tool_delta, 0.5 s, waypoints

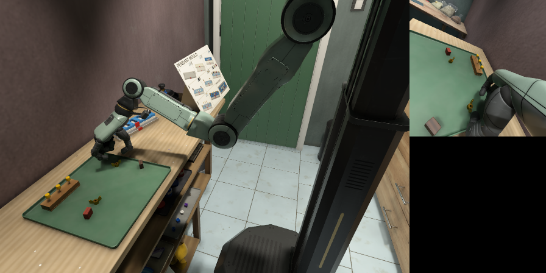R -339 541 724, 0 100 0, -84 0 -55, 28, tips 22 24 129, 22 89 131, 8 53 90, -14 48 79. Base. Camera 585, -1 54 84, 100 2 0

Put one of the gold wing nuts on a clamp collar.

R503504533500500481494t500505500i500495500m499500500r500500499 B500500500
